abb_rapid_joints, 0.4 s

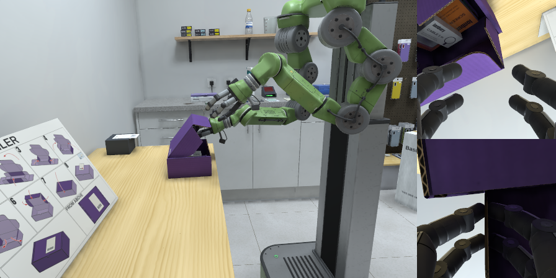R joints -24 -28 23 104 -39 -42 -23, 549 -111 114, 96 -6 -27, 9 99 7, 0, tips 18 -7 146, 18 7 146, -18 7 146, -18 -7 145. L joints -20 -46 56 121 21 -96 -78, 458 98 232, 77 -13 -63, 41 85 34, 50, tips 18 33 147, 18 -33 147, -18 -33 146, -18 33 147. Torso joints 726. Base. Camera 552 1085 404, -6 -96 -26, -100 8 -4
T_ROB_R: MoveAbsJ [-24.2,-27.9,22.6,103.5,-38.6,-42.4,-23.5], vmax, fine, tool0;
T_ROB_R: g_MoveTo 0.0;
T_ROB_R: Set_thumb [18.3,-6.5,145.5];
T_ROB_R: Set_index [18.4,7.0,145.7];
T_ROB_R: Set_middle [-18.4,6.8,146.2];
T_ROB_R: Set_ring [-18.4,-6.7,145.4];
T_ROB_L: MoveAbsJ [-20.2,-46.3,56.0,121.3,20.5,-96.3,-78.2], vmax, fine, tool0;
T_ROB_L: g_MoveTo 49.6;
T_ROB_L: Set_thumb [18.2,32.9,146.5];
T_ROB_L: Set_index [18.4,-32.8,146.8];
T_ROB_L: Set_middle [-18.4,-32.9,146.5];
T_ROB_L: Set_ring [-18.4,33.2,146.8];
Set_torso [726.2];
Set_base [0.0,0.0,0.0];

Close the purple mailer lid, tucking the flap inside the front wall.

T_ROB_R: MoveAbsJ [-24.2,-27.8,22.5,103.4,-38.8,-42.2,-23.3], vmax, fine, tool0;
T_ROB_R: g_MoveTo 0.6;
T_ROB_R: Set_thumb [18.5,3.7,141.1];
T_ROB_R: Set_index [18.4,-10.6,135.9];
T_ROB_R: Set_middle [-18.4,-14.2,134.2];
T_ROB_R: Set_ring [-18.4,8.1,139.0];
T_ROB_L: MoveAbsJ [-23.2,-38.0,70.1,104.1,30.7,-118.8,-79.1], vmax, fine, tool0;
T_ROB_L: g_MoveTo 50.0;
T_ROB_L: Set_thumb [18.1,33.0,146.5];
T_ROB_L: Set_index [18.4,-32.6,146.8];
T_ROB_L: Set_middle [-18.4,-33.0,146.4];
T_ROB_L: Set_ring [-18.4,32.5,146.7];
Set_base [0.0,-0.1,0.0];
